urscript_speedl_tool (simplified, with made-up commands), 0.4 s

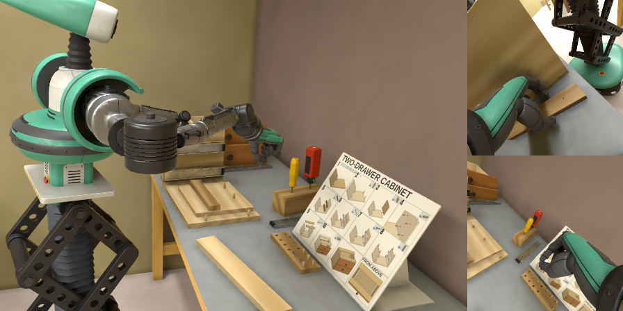R 101 379 1186, 7 95 30, 71 -26 65, 0, tips 14 40 124, 17 51 125, 6 44 68, -10 41 61, -21 41 55. L -183 608 1722, 1 100 -5, -25 5 97, 50, tips 15 -14 125, 23 -79 125, 6 -79 125, -10 -40 66, -21 -39 60. Base. Camera 646, 2 30 95, 100 -5 0

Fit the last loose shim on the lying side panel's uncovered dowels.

right: speedl(in_tool([0.000, 0.000, 0.000, 0.00, 0.00, 0.00]), a=5)
right: rq_move(255)
right: set_thumb([0.000, 0.000, 0.000])
right: set_index([0.000, 0.000, 0.000])
right: set_middle([0.000, 0.000, 0.000])
right: set_ring([0.000, 0.000, 0.000])
right: set_little([0.000, 0.000, 0.000])
left: speedl(in_tool([-0.002, 0.002, 0.043, -0.01, -0.02, 0.00]), a=5)
left: rq_move(122)
left: set_thumb([0.000, 0.000, 0.000])
left: set_index([0.000, 0.000, 0.000])
left: set_middle([0.000, 0.000, 0.000])
left: set_ring([0.000, 0.000, 0.000])
left: set_little([0.000, 0.000, 0.000])
set_base([0.000, 0.000, 0.000])
